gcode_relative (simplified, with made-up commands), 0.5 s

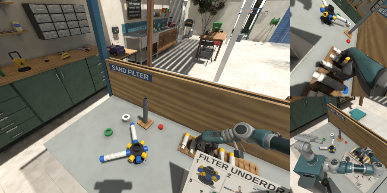R 416 -385 73, -1 1 -100, 63 78 0, 30, tips 15 24 124, 24 70 126, 6 70 125, -10 40 66, -21 39 60. Base. Camera 138 -19 684, 79 -11 -61, -14 -99 0

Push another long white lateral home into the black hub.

G91 G1 X0.0 Y-0.1 Z-3.1 A0.0 B0.0 C0.0 S29.9
